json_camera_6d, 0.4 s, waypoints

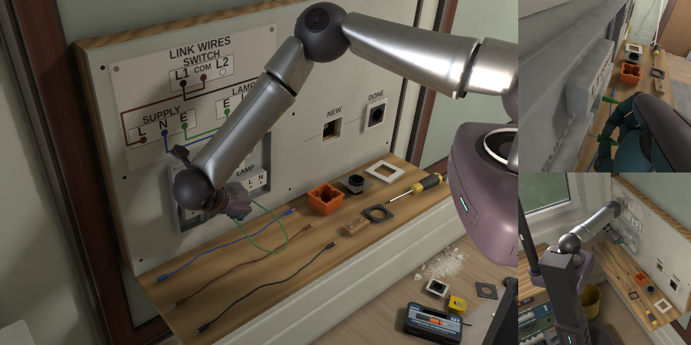R -83 86 1069, -26 51 82, 82 -33 47, 0, tips 16 36 106, 19 55 108, 7 45 62, -10 43 56, -22 42 51. Base. Camera 802, 0 -82 -57
{"arm": {"position": [-0.083, 0.086, 1.069], "rotation": [-0.513, -0.791, 0.333, 0.817, -0.332, 0.471], "gripper": 0.000, "thumb": [0.016, 0.036, 0.106], "index": [0.019, 0.055, 0.108], "middle": [0.007, 0.045, 0.062], "ring": [-0.010, 0.043, 0.056], "little": [-0.022, 0.042, 0.051]}, "base": [0.000, 0.000, 0.000]}

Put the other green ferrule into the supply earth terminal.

{"arm": {"position": [-0.084, 0.084, 1.067], "rotation": [-0.520, -0.775, 0.358, 0.817, -0.330, 0.472], "gripper": 0.000, "thumb": [0.016, 0.043, 0.102], "index": [0.020, 0.048, 0.104], "middle": [0.007, 0.044, 0.063], "ring": [-0.011, 0.043, 0.055], "little": [-0.021, 0.042, 0.051]}, "base": [0.000, 0.000, 0.000]}
